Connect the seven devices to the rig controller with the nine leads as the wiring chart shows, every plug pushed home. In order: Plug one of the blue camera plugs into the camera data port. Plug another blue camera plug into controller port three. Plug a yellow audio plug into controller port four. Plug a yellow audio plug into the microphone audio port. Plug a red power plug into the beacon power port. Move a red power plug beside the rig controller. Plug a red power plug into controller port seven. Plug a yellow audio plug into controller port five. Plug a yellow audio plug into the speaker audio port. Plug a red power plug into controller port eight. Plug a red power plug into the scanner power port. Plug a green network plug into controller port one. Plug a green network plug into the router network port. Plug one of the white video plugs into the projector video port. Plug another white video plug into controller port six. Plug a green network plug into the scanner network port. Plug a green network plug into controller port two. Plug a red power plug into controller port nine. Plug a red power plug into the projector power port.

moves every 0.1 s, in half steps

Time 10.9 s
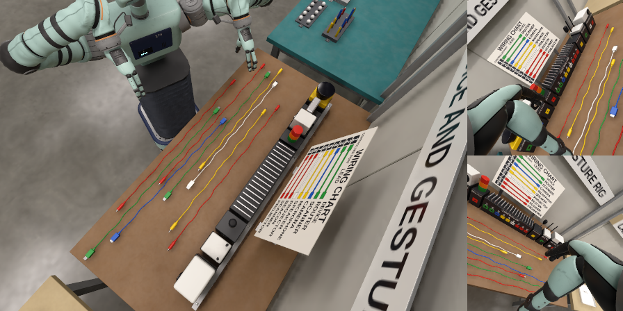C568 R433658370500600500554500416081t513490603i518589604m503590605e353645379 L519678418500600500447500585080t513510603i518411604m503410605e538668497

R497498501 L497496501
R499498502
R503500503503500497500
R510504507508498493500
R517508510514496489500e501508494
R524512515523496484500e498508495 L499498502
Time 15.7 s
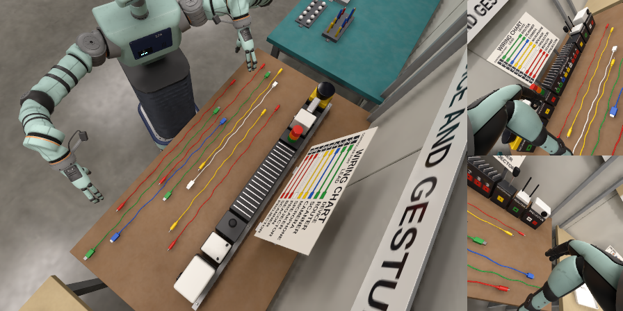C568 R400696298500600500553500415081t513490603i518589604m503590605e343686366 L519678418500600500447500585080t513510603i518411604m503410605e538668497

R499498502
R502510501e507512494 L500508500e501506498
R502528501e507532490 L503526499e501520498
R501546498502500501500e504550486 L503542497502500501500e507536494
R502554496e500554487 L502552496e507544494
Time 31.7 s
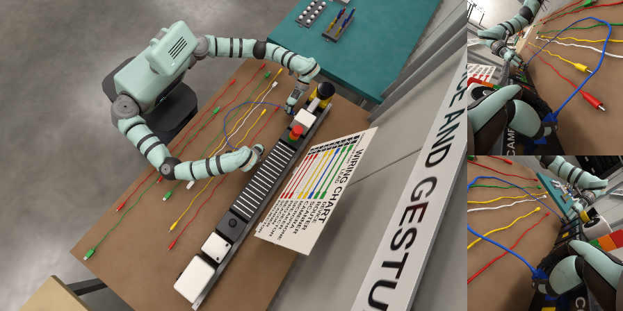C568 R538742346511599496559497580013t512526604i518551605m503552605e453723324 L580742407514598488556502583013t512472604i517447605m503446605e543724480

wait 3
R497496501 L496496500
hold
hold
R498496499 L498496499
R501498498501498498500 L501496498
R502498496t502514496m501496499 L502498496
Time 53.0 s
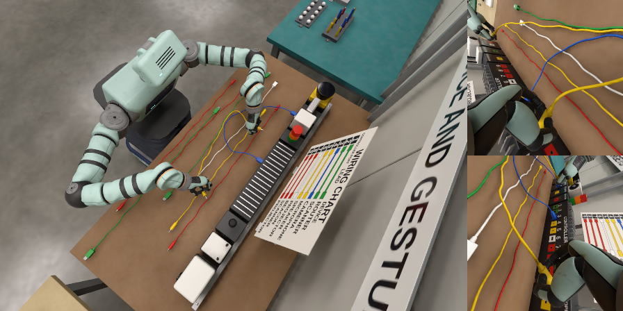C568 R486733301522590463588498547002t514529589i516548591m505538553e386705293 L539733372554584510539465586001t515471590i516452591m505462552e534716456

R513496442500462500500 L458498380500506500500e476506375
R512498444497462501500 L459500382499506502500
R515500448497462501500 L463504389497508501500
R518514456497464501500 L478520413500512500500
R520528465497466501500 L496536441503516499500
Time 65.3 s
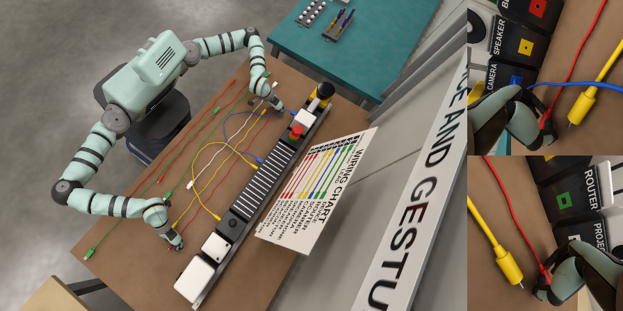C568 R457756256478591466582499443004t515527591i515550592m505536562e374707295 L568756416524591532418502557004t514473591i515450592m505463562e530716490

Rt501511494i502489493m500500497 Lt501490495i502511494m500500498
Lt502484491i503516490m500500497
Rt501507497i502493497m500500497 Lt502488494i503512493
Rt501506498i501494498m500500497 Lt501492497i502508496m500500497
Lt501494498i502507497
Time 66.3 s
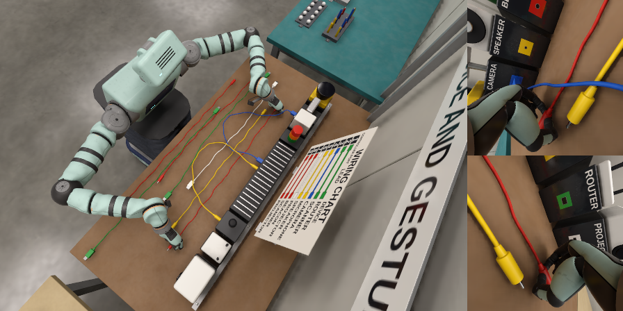C568 R457756256478591466582499443002t515528590i515549591m506537555e374707295 L568756416524592532418502557001t515472590i517452591m505463555e530716490

Lt501493497i500508496m500499498
Rm500501499 Lt502491496i497508495
Ri501493496 Lt503489495i497510494
Rt501508496i502491495 Lt503487494i500512493
R499492502500498500500t501509496 L497494501500502500500t503485492i500514491
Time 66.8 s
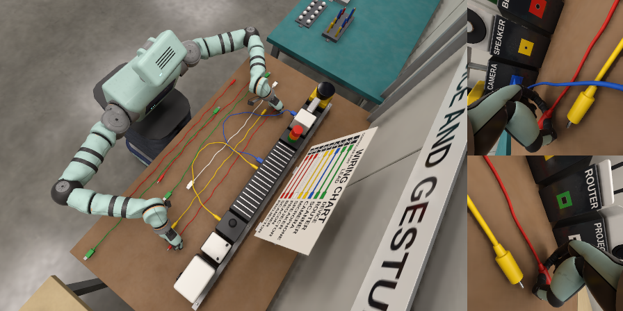C568 R457756255478591466582499443002t515528590i515548591m506538553e374707295 L568756416524592532418502557002t513472589i516452591m505462553e530716491

R501480507500492500500 L496482498500506500500t503488495i502512493
R508466517498486499500t500506498i501494497 L493464490500514500500t502492497i502508496
R521450531498476499500 L487448481500526500500t502493497
R537438548500466500500 L482440472501536498500
R555436567499456502500 L481436460501542498500t501492497
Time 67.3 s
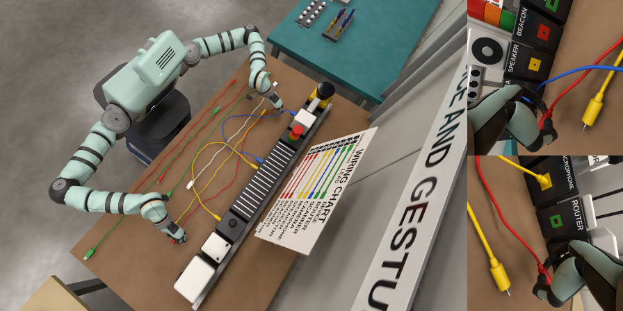C568 R462746262485591462591498459002t514528590i516549591m506538553e373704296 L565746412530591528430502571002t514472590i517452592m505462553e529713491

R567438579499452502500t501506497i501493496 L481438454500546500500i500509495
R570444583500452500500t501508496i501491495 L481444454500550500500t502490496i501511494
R570454583500450500500t502510495i502490494 L481454454500550500500t502488495i501512493
R568472582500450500500t502512494i502488492 L481472454500548500500t502486493i503513491
R567488579500450500500t502513493i500487491e561512493 L481488456498550499500t502485492i503515490
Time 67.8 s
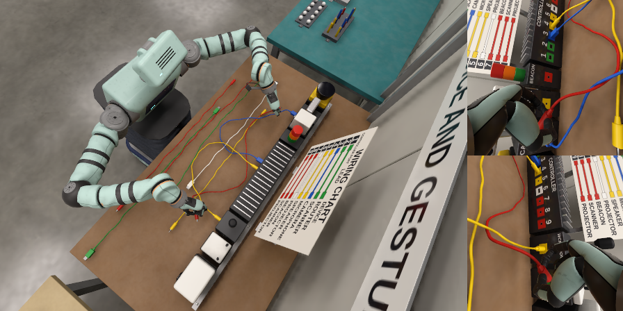C568 R482734284503591458600499505001t514529589i520547591m506538553e385705293 L561734398540591512469501595001t514472590i516452592m505462553e531713486

R568496577502452501500t503514493i498487491e566512495 L482496457498550499500t503484491i503516489
R567498579500452500500 L482496457500550500500
R565498578501450498500 L483498455500548500500
R566498576501450498500 L483496455499548497500
R566498576500450500500 L481498456501550498500
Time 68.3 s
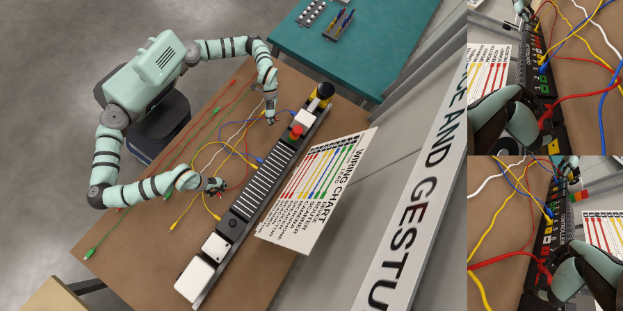C568 R502734305521591463587500549001t514529589i516548591m506538553e403709293 L557733385541591493515501599001t513471590i516453592m505462553e533718479

R563504568500452500500 L486504458500550500500
R554518546500454500500 L499518464500546500500
R541530521500458500500 L508530473501540498500
R525532503501468498500 L511530481499532497500
R511524494499480497500 L509524489498520499500
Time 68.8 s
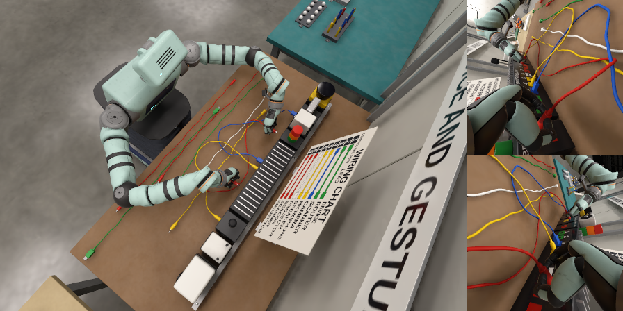C568 R515739315532591474562500578001t514529589i516548591m506538553e419717296 L556738376536591478551500586001t514471590i516453592m505462553e534725468

R502510495 L503510497500508500500
Rt504511496i502488493 Lt503485492i503515490
R497496503500500500500t503506498i501492495m500501499 L497496503t502489495i502511493
Rt503505499i501494496 Lt502493498i501508496
R500498500
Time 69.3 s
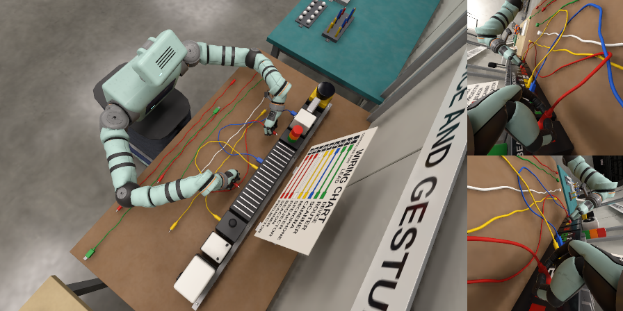C568 R516741315535591476557500582003t516528590i515548591m506538552e420719297 L557741375535591476556501583002t514472590i516452592m505462553e534726467

hold
Lt502492496
hold
hold
R497496503
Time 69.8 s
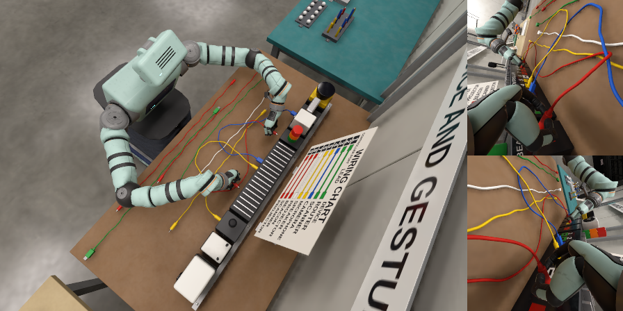C568 R516741315535591476557500582003t516528590i516548591m506539552e420719297 L557741375535591476556500583002t514472590i515452592m505462553e534726467

L498496499
R497496501
L497496501
hold
hold
R500502500502496501500t500506497 L500504500501500503500
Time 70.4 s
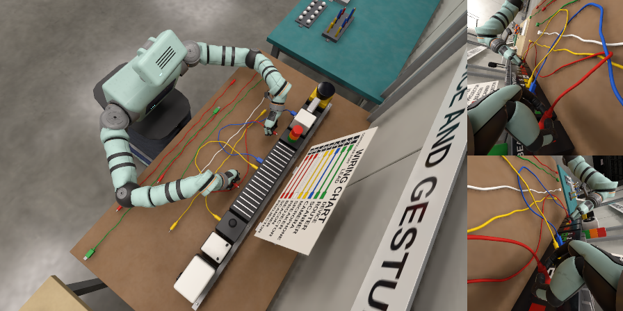C568 R516741315534591476557500582003t516528590i516548591m506539552e420719297 L557741375535591476556500583002t514472590i515452592m505462553e534726467

R503512499501492503500 L502514496505500504500
R507516499503490503500 L503520493506500507500
R510516498503490503500 L506518492506498507500
R508510497501494503500t500507497m500499501 L505510494504498506500
R504500495i501493496 L504500495
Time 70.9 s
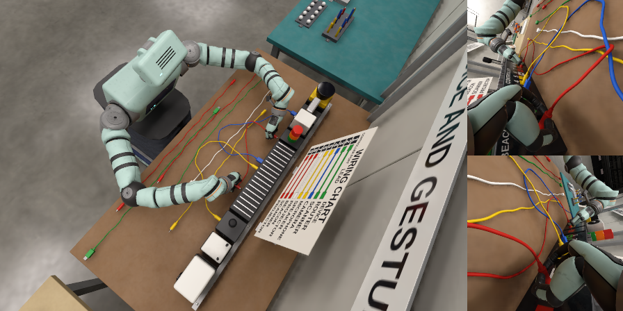C568 R519746314533592480551500586003t516528590i516548591m506538552e424721298 L559746373529594480555500583002t514472590i515452592m505462553e534727463

R503496497t500506498i501494497 L505496498
R505496498 L505496498
R503496497 L503496497
R502496496 L502496496
Rt499508497i501492496 L501498498
